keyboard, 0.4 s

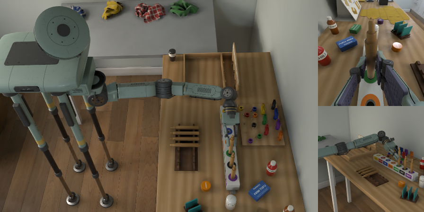R 247 1548 1020, -3 49 -87, -100 0 4, 19. Base. Camera 1680, -5 77 63, 100 7 0

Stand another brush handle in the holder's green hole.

> f9 x9
